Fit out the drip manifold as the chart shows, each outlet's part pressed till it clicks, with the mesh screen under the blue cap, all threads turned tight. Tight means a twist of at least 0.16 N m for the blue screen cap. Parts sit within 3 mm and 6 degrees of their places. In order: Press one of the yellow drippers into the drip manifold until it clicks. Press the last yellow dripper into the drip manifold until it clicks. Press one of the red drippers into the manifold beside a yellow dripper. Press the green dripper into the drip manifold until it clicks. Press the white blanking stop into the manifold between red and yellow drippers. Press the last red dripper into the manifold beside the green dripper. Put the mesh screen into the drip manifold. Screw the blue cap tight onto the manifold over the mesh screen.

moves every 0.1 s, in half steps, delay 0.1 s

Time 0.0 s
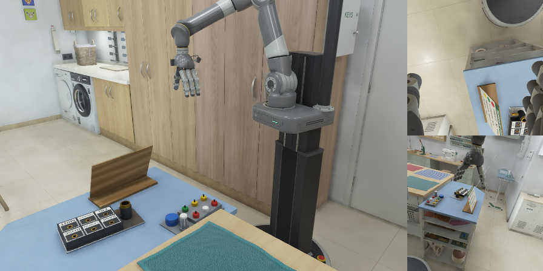C520 R474577642500600500550500414152t500408676i530590678m500590678r470590678e565473631

hold
Ri500503499r500503499
Ri500513494r500513494
Ri500520490r500520490
Ri500528482r500528482
Ri500522485r500522485
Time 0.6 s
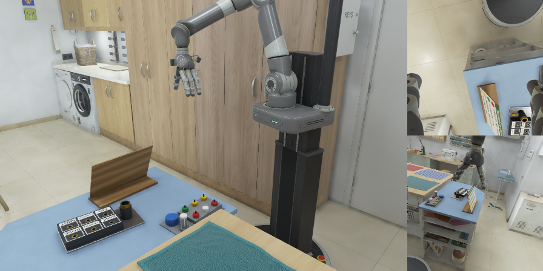C520 R474577642500600500550500414152t500408676i530605671m500590678r470605671e565473631

Ri500515489r500515489
Ri500507494r500507494
hold
Ri500501499r500501499
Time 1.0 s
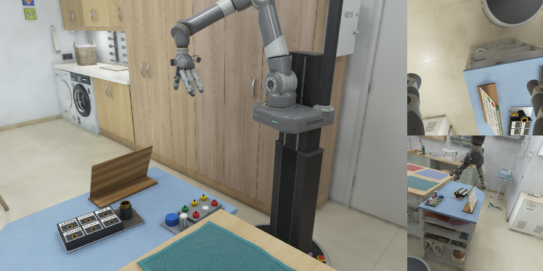C520 R474577642500600500550500414152t500407676i530623659m500590678r470623659e565473631

B500500498
Ri500503497r500503497 B500500491
Ri500504496r500504496 B500500482
B500500474
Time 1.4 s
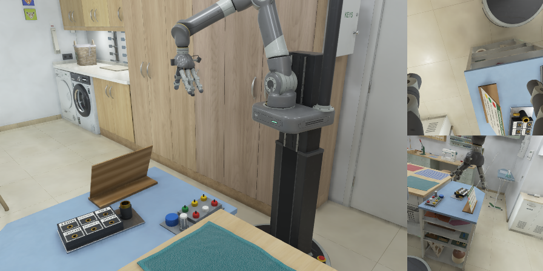C520 R474577644500600500549500413152t500407676i530621660m500590678r470621660e565473631

R501500502i500503497r500503497 B500500466
R501500502 B500500458
B500500450
R501500502i500503497r500503497 B500500444
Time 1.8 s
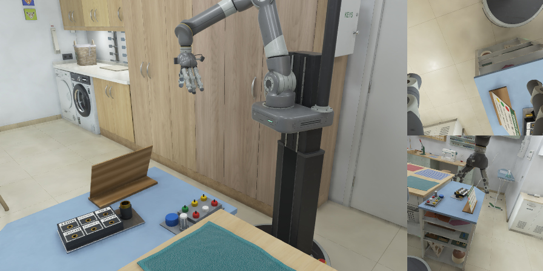C520 R477577656500600500541500409152t500407676i530620661m500590678r470620661e567473635

B500500438
Ri500503497r500503497 B500500433
Ri500503497r500503497 B500500428
Ri500503497r500503497 B500500424
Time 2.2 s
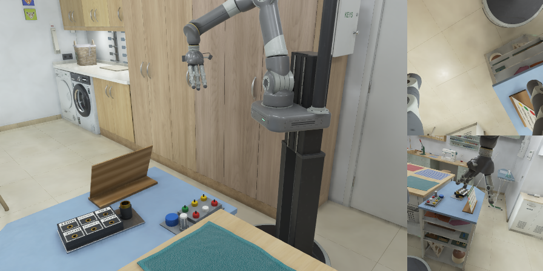C520 R488577682500600500520500402152t500407676i530619662m500590678r470619662e570473641

Ri500506494r500506494 B500500422
B500500420
B500500419
B500500418
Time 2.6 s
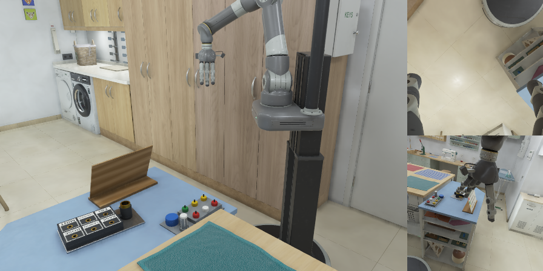C520 R507577707500600500496500400152t500407676i530618662m500590678r470618662e577473647

B500500419
B500500422
B500500425
B500500428
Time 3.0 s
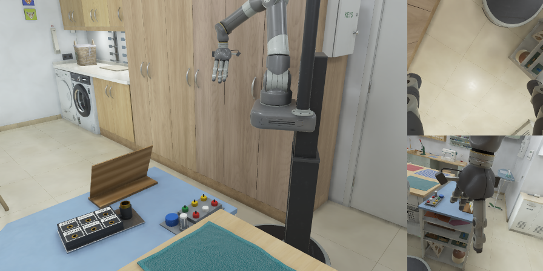C520 R531577727500600500472500404152t500407676i530619662m500590678r470619662e584473652

B500500432
B500500438
B500500444
B500500450
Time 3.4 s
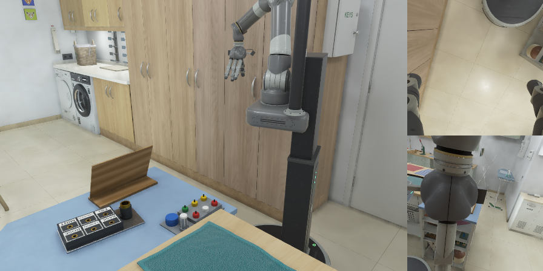C520 R554577739500600500453500412152t500407676i530619662m500590678r470619662e592473655

B500500457
B500500465
B500500474
R498500499 B500500482
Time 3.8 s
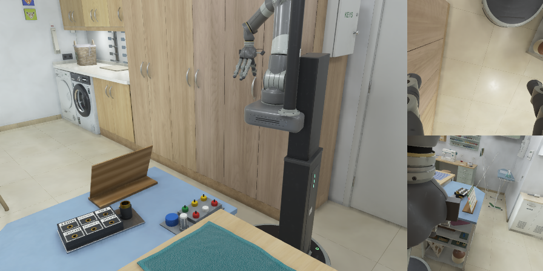C520 R569577743500600500443500418152t500407676i530619662m500590678r470619662e597473655

B500500491
B504500497
B516500500
B532500501
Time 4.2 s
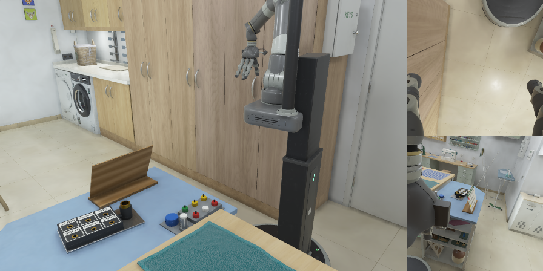C520 R572577744500600500440500420152t500407676i530619662m500590678r470619662e597473656

B544500501
R493502504 B547500501
B542500500
B530500500
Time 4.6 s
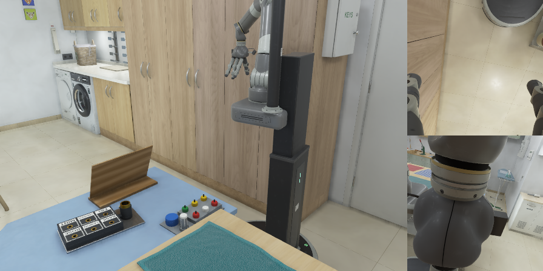C520 R555577756500600500441500419152t500407676i530619662m500590678r470619662e584473666

B514500500
B503500504
B501500510
B502500518
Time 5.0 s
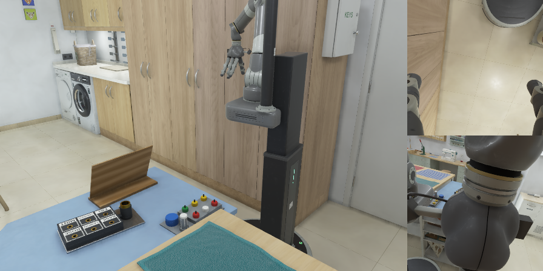C520 R551577759500600500441500419152t500407676i530619662m500590678r470619662e577473671

B504500525
B506500532
R499498498 B507500539
B508500546
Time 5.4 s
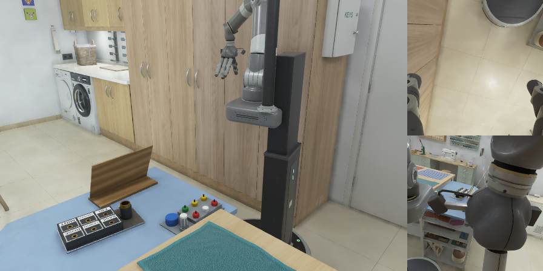C520 R538577757500600500448500415152t500407676i530619662m500590678r470619662e573473671

B509500552
B510501557
B511501562
B512501567
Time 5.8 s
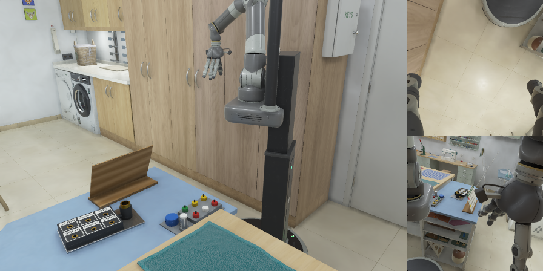C520 R515577751500600500463500407152t500407676i530619662m500590678r470619662e564473672

B512501571
R498500499 B513501574
R499500498 B513501577
B514501580
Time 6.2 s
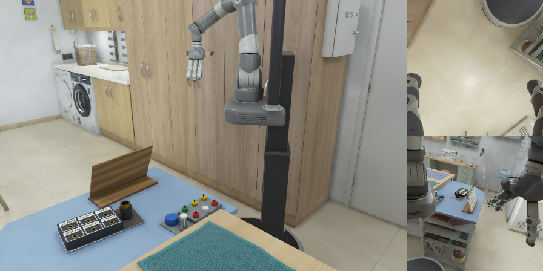C520 R486577736500600500484500401152t500407676i530619662m500590678r470619662e551473670

B514501582
B514501582
B514501582
B514501582
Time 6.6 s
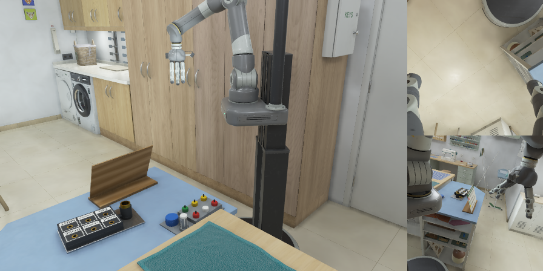C520 R457577713500600500509500400152t500407676i530619662m500590678r470619662e538473665

B514501581
B514501578
B514501576
B513501573
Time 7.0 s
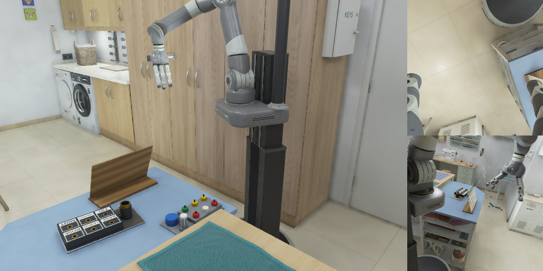C520 R436577683500600500533500406152t500407676i530619662m500590678r470619662e526473657

B512501569
B511501564
B510501559
B509501554
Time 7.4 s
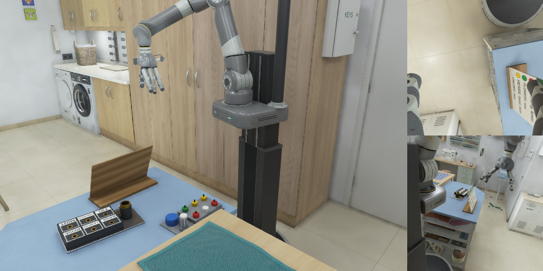C520 R426577658500600500550500414152t500407676i530619662m500590678r470619662e517473648

R501500502 B508501548
B507501541
B506501535
B505501528
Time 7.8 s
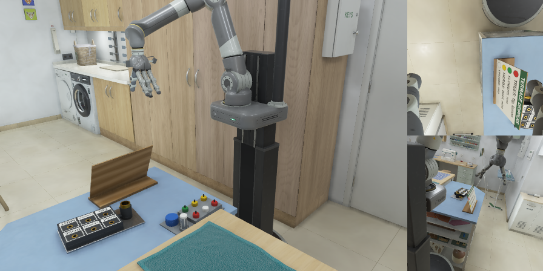C520 R420577635500600500564500423152t500407676i530619662m500590678r470619662e513473640

B504501521
R501500502 B503501513
B501501506
hold
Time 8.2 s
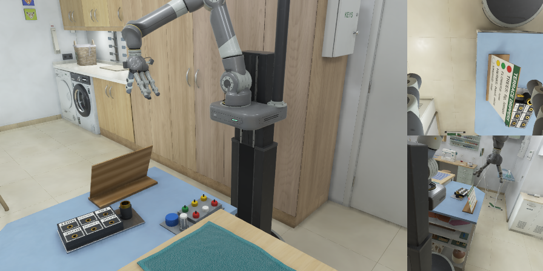C520 R419577627500600500568500427152t500407676i530619662m500590678r470619662e511473636

hold
hold
hold
R500502500 B500500500
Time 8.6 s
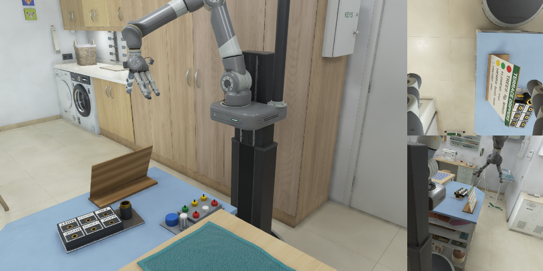C520 R419577627500600500568500427152t500407676i530619662m500590678r470619662e511473636

R500512500e500512500
R500528500e500528500
R500542500e500540500
R500550500e497544503
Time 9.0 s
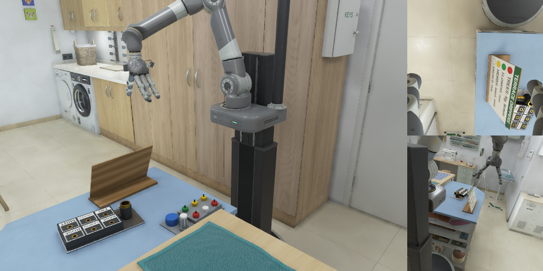C520 R419581627500600500568500427152t500407676i530619662m500590678r470619662e511475636

R500548500e499542502
R500544500e500540500
R502540499e500540500
R502538499e502540499
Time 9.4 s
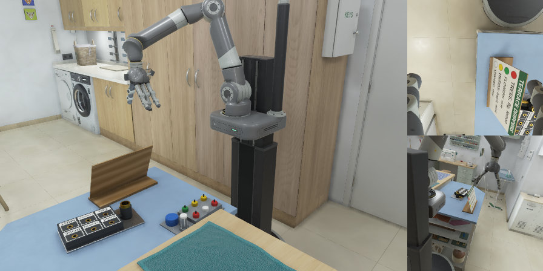C520 R419592627500600500568500427152t500407676i530619662m500590678r470619662e510485637

R500538500e501540498
R500536500e501540498
R500526500e505538496
hold
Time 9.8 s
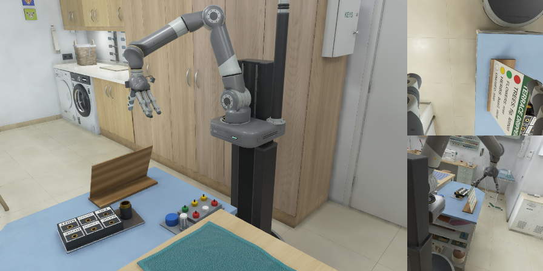C520 R419600627500600500568500427152t500407676i530619662m500590678r470619662e510494637

hold
hold
hold
R500502500
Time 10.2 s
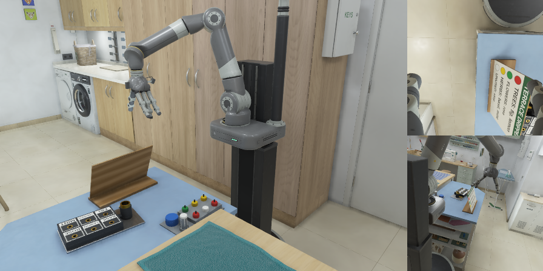C520 R419601627500600500568500427152t500407676i530619662m500590678r470619662e511496636

R501502498500502500500t500504500m500496500
R509506489500516500500t500512500m500488500
R519510478500530500500
R531518464500536500500t500510499m500490499
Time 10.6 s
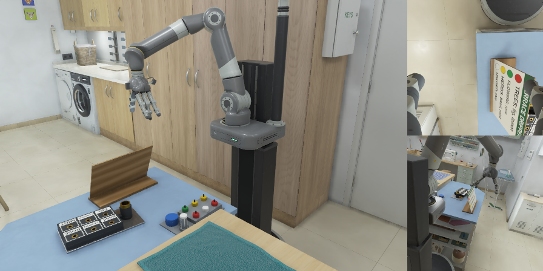C520 R421602626500600500562500421144t500415677i530619662m500582679r470619662e511496636

R542524451500538500500t500508499m500490499
R550528442500538500500t500507500m500489500
R555528439500538500500t500507500m500488500
R557530436500536500500t500507500m500488500
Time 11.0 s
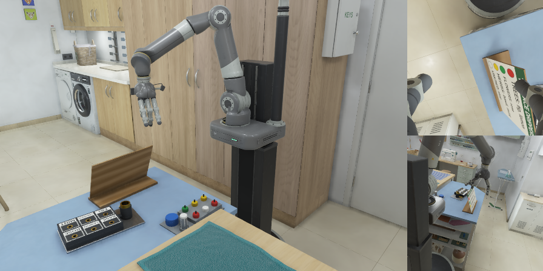C520 R430607615500600500536500407121t500424676i530619662m500569678r470619662e517494629

R555530437500536500500t500507500m500488500
R553530437498538501500t500508500m500488500
R555530437498538501500t500508499m500488500
R555530439498536499500t500509500m500488500
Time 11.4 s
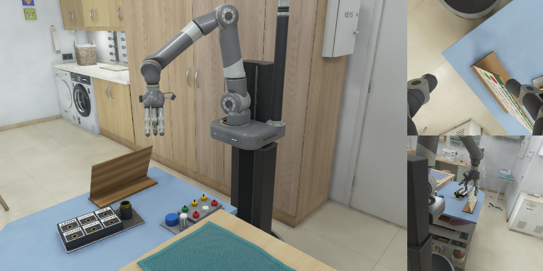C520 R443614601500600500508500400099t500432676i530619662m500555678r470619662e524493622

R555530439499536498500t500509500m500488500
R555530437500536500500t500510500m500488500
R555530437498538501500t500510500m500488500
R555530437498538501500t500510500m500488500
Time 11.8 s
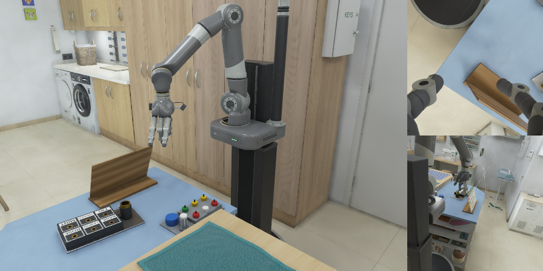C520 R455621587500600501480501402075t500442676i530619662m500541678r470619662e528492618

R553530439498536499500t500510500m500489500
R553532437498536499500t500511500m500495500
R555532437500538500500t500512500m500496500
R555530437500538500500t500512500
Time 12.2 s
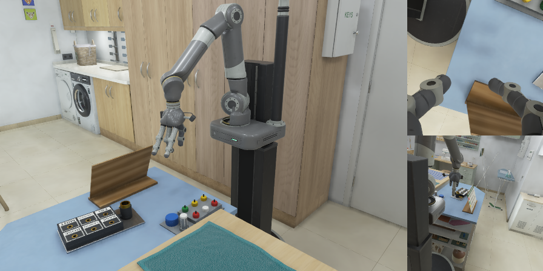C520 R467627574500600501453500412053t500453676i530619662m500530678r470619662e528492616

R555530437498538499500t500512500e460506507
R553530437498538499500t500501500m500498500
R553530437498538501500t500509498i500504496m500485496r500504496
R554530435498538501500t500504500i500506495m500501500r500506495
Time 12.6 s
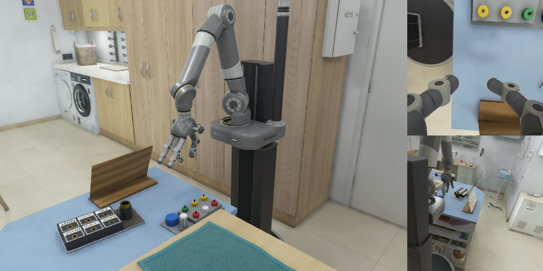C520 R480634560500600501430501429041t500463676i530619662m500528678r470619662e519494617

R555532437498538501500t500505500m500503501
R552534440498536499500t500503501i500503497r500503497
R549536445498536499500t500502500i500503497r500503497
R539544456500538500500m500501500
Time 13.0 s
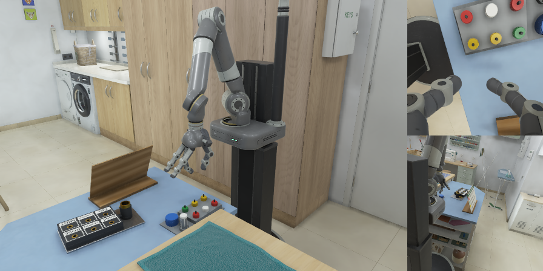C520 R492641546500600500413500451036t500468676i530622659m500528678r470622659e508497610

R531552468500538500500
R515552481498538501500
R506544492498538501500
R503532497498538501500
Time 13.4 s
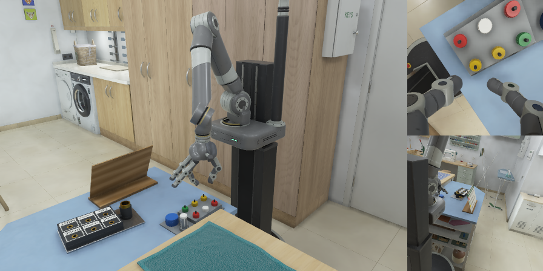C520 R497652540500600501402500479036t500469676i530624657m500528678r470624657e501502598

R502520499498536501500
R500508500498522501500
R500502500
hold
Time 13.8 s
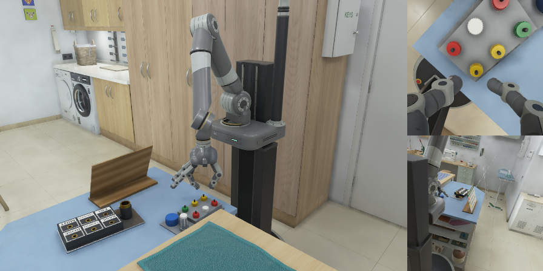C520 R497656540500600500400500499036t500469676i530624657m500528678r470624657e500504593

R498500501500500500500
hold
hold
R500514500
R498530501e479516479
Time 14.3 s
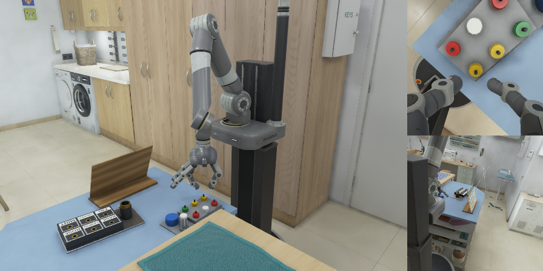C520 R497657540500600500400500499036t500469676i530624657m500528678r470624657e500504593

R498542501e475522470
R498546501t500504500m500496500
R501540502t500505500m500495500
R500528500t500505500m500495500
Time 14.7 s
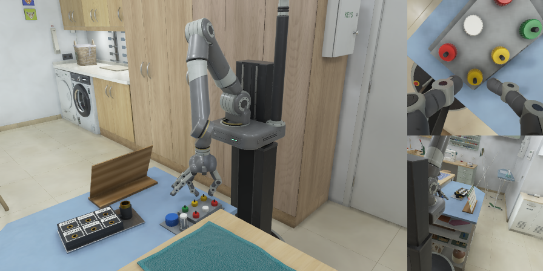C520 R497666540500600500400501499033t500470676i530624657m500527678r470624657e495508586

R500514500t500505500m500495500
R500504500t500505500m500495500
Rt500505500m500495500
Rt500501500m500497499
